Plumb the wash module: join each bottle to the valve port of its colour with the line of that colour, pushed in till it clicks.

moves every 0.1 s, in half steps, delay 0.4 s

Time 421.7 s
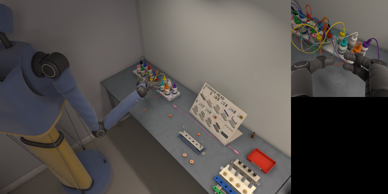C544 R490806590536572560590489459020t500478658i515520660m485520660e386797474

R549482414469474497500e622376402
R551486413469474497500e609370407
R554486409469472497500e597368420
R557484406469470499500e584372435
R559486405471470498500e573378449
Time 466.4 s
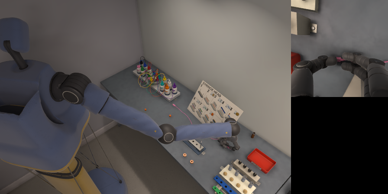C544 R619846454511599490430514569014t500481658i515518660m485517660e502748425

R494504499
hold
Rt500495505
hold
hold
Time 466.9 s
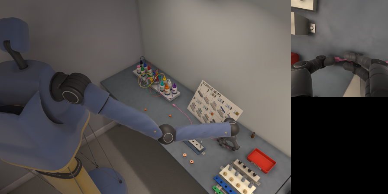C544 R618847455511599490429514569022t500477657i515521660m485522660e501749425

R497504495503506503500t500492505i500503500m500504501
R496504493503512505500t500489505i500505500m500507501
R498504492505514505500t500487505i500505500m500508500
R498506492505514503500t500488504
Ri500502500
R493506497t500492504
Rt500502499m500501500
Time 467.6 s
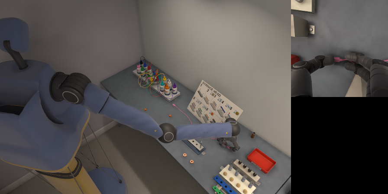C544 R618846454508599492434512574031t500473658i515525660m485528660e503747426

Rt500507497m500499500
Rt500507497
Rm500498500
Rt500502499m500498500
Rm500498500
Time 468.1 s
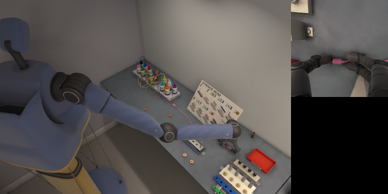C544 R619848453507599492437510577038t500468660i515527660m485530660e503747427

Rm500498500
R501496496503502503500
R508496490505504505500
R512496487507506505500
R510496488507504505500
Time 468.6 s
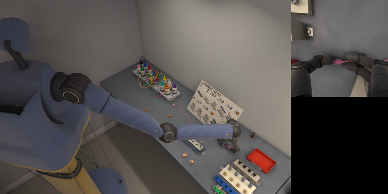C544 R619848453507599492437510577034t500471659i515527660m485528660e503747427

R507494484505502503500
R506494480
R504494479
R503494477
R504494479
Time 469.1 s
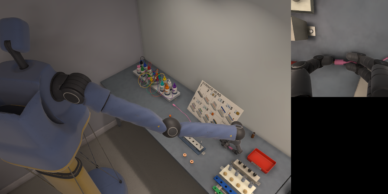C544 R622848451502600497439503579033t500471659i515527660m485527660e509738430

R504494479
R504494479
R503494477
R503492477m500498500e513480512
R504492479e508488510
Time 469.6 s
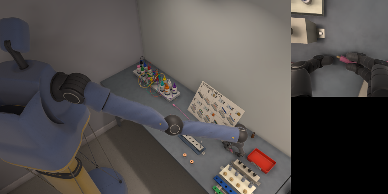C544 R625848445502600498439503579034t500471659i515527660m485528660e512734430

R497494486i500499499e509486512
Re507488513
hold
Rm500499499
hold
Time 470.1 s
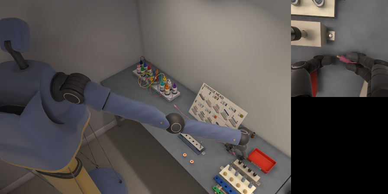C544 R628848440501600498439503579033t500472659i515527660m485527660e514730430

hold
hold
Ri500500501
R489492498
hold
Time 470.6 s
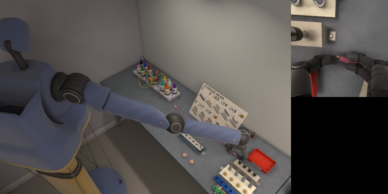C544 R628848440502600497439503579033t500472659i515527660m485527660e514731430

hold
hold
R489486504
R485478507
R483464506
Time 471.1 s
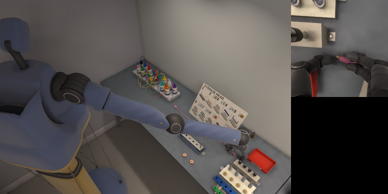C544 R628848440502600497439503579033t500472659i515527660m485527660e513731430

R486450503502500502500
R490440500m500501501
R491440498503500503500
R493442497
R493444497505500503500
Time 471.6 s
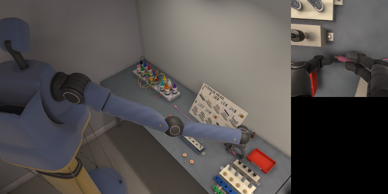C544 R626842441502600497439503579033t500472659i515527660m485526660e512733426

R493458495
R493470495
R494482499
hold
hold
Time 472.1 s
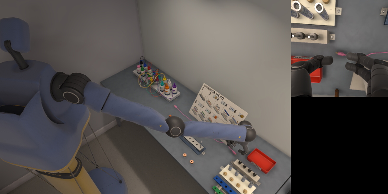C544 R626829440501600500439500579033t500472659i515527660m485527660e513729423

R494494499
hold
hold
R494496499
hold
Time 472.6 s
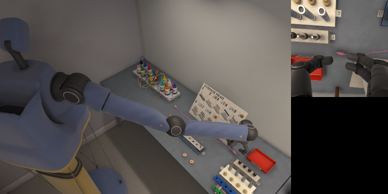C544 R626827440500600500439500579033t500472659i515527660m485527660e514728423

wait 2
Rt500498503i500503502m500502502
Rt500485513i500516512m500516512
Rt500465519i500539519m500539519
Rt500447514i500548515m500548515
Rt500457505i500540505m500540505
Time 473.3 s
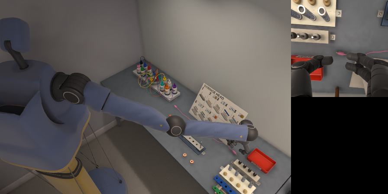C544 R626827440500600500439500579033t500471659i515527661m485527661e514728423

Rt500473498
Ri500513498m500513498
hold
Rm500504499
Rt500508500i500491500m500491500
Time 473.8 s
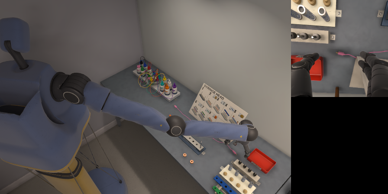C544 R626827440500600500439500579143t500415679i515581680m485581680e514728423

Rt500512500i500488500m500488500
Rt500511499i500490499m500490499
Rt500508499i500490499m500490499
Rt500506500i500489500m500489500
Rt500506500i500489500m500488500
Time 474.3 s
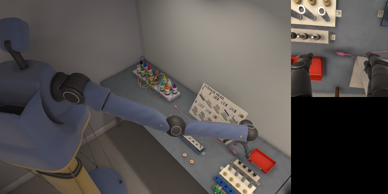C544 R626827440500600500439500579147t500414677i515584679m485584679e514728423

Rt500506500i500488500m500488500
Rt500507500i500489500m500489500
Rt500508500i500488500m500488500
Rt500509500i500488500m500488500
Rt500509500i500488500m500488500
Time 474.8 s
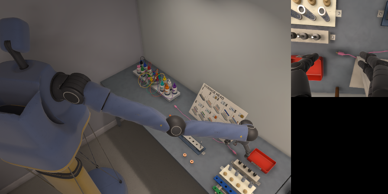C544 R626827440500600500439500579116t500427677i515566678m485566678e514728423

Rt500509500i500488500m500488500
Rt500509500i500488500m500488500
Rt500509500i500488500m500488500
Rt500510500i500488500m500488500
Rt500512500i500495500m500495500
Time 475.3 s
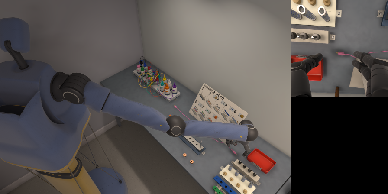C544 R626827440500600500439500579082t500441677i515546678m485546678e514728423

Rt500512500i500495500m500496500
Rt500512500m500498500
Rt500503499i500496499m500496499
Rt500514496i500488497m500488497
Rt500503500i500498500m500498500
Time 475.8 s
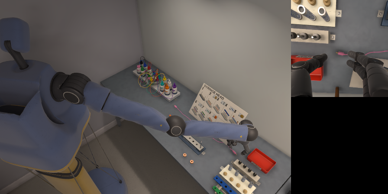C544 R626827440500600500439500579054t500456677i515533678m485533678e514728423

Rt500513497i500493498m500493498
Rt500498501i500506501m500506501
Rt500497501
Rt500495502
hold
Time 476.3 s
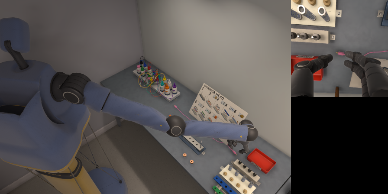C544 R626827440500600500439500579034t500469675i515525677m485525677e514728423

hold
hold
hold
hold
hold
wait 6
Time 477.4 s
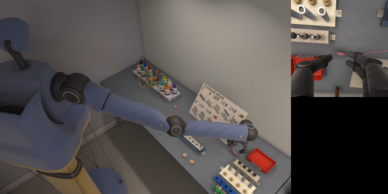C544 R626827440500600500439500579040t500468676i515530678m485530678e514728423

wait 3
R492496502500502500500
R493498504
R493498506
R491498506500502498500
R491500506
R491502506498502498500
R491502508498504498500
R490504510e499508515
R490504510498502498500
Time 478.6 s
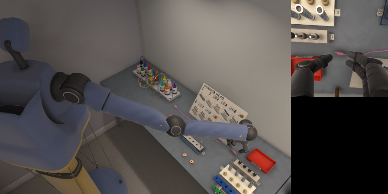C544 R625828441501600499440501580040t500468676i515530678m485530678e513730424

R490504510498504498500
R490500510
R490502510500504498500
R490504510500504498500
R490504510498504498500
